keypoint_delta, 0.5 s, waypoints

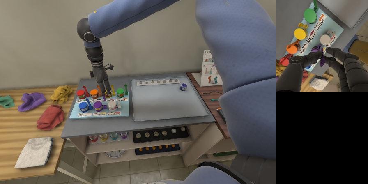R -212 532 518, -1 100 -8, 57 -6 -82, 3, tips 0 -10 175, 15 21 177, -15 10 174. Base. Head -15 46. Camera 720, 0 72 69, 100 0 0

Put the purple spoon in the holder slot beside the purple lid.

R486541490501500494501501506t500502499i500500500m500497499 B500500500
